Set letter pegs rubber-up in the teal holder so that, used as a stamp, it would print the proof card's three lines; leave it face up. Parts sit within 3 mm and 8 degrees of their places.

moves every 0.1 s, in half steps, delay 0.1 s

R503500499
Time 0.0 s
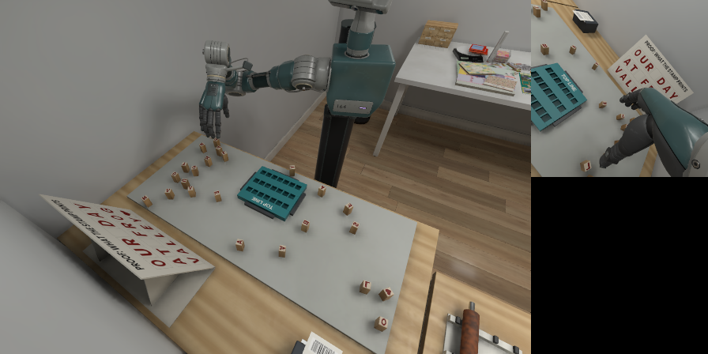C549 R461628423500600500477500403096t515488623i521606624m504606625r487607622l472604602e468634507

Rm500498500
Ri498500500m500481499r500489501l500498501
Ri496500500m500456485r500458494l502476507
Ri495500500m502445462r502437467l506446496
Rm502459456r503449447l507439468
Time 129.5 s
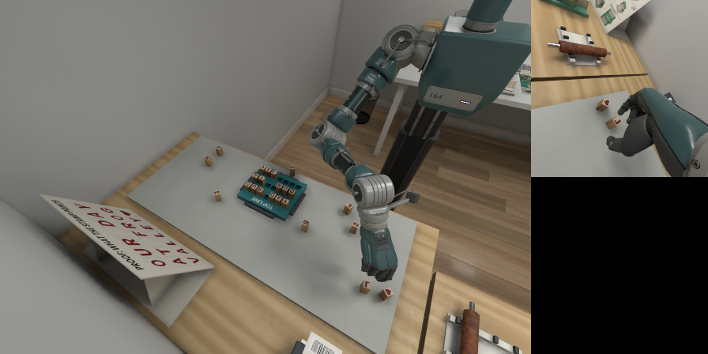C549 R570667308500600501517501401028t515517624i515576625m507544574r490540565l478539559e553639412

R540522450497486498500
R521518475498494499500
hold
hold
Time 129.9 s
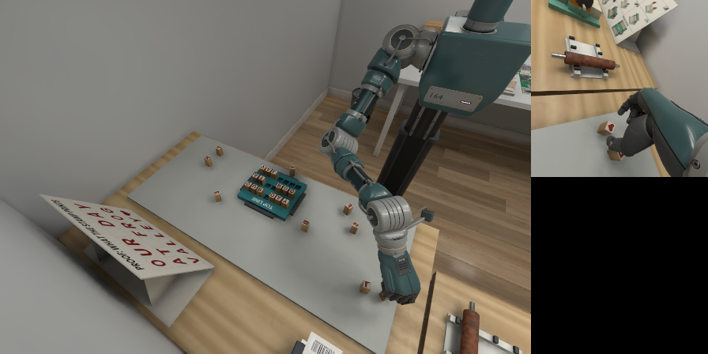C549 R578671298500600501526501404028t515517624i515576625m507544574r490540565l478539559e559638401

R502500501
hold
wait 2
R502512501500496500500t500505500i500495500
R503526499
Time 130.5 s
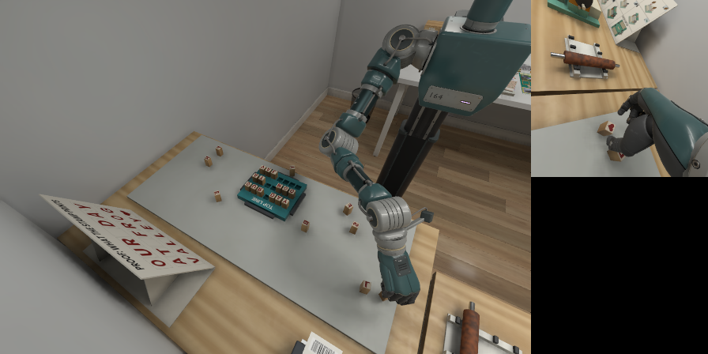C549 R577671298500600500526500403027t515517624i515576625m507544574r490540565l478539559e559638401

R503536499500496500500t500505500
R503534499t500504500i500496500
R502524501t500504500i500496500
R502514501t500504500i500496500
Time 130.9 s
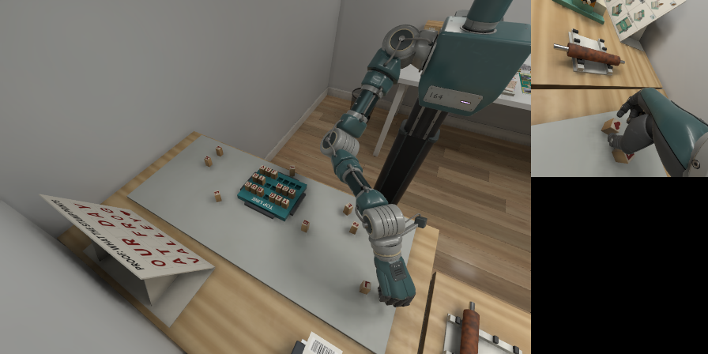C549 R577678298500600500529500404019t515523624i515570625m507544574r490540565l478539559e560639402

Rt500505500i500496500
Rt500505500i500496500
Rt500505500i500496500
Rt500504500i500496500
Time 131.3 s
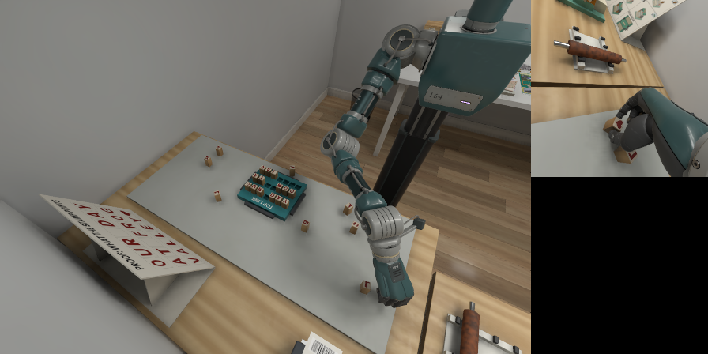C549 R577679298500600500529500404011t515529625i515565625m507544574r490540565l478539559e561639402

Rt500504500i501496500
Rt499500500i500497500
R501486506500498500500t500504499i500496499
R496470517500496500500t501509497i501492497m500500498r500500498l501501498
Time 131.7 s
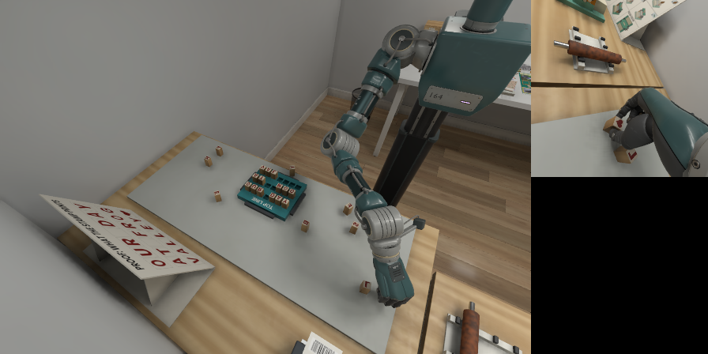C549 R577679298500600500529500404008t515530625i515563626m507544574r490540565l478539559e561639402

R482450538499492502500t502513496i502490496m500500497r500500497
R467438565500488500500m500500497l501500497
R453432594500480500500t501511497i502489497m500500497r500500497l500500498
R443438616500476500500i501489497m500500497r500500497l500500498
